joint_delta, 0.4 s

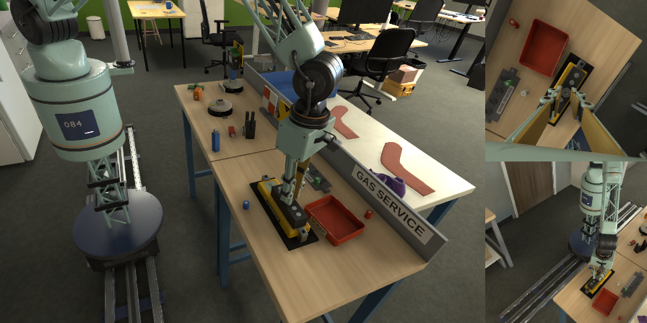R joints -38 56 79 0 45 -165, 761 570 108, 0 0 -100, 39 -92 0, 24. Torso joints 290. Camera 1197 209 646, -71 33 -62, 38 92 5

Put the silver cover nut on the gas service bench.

R505489484500525501493
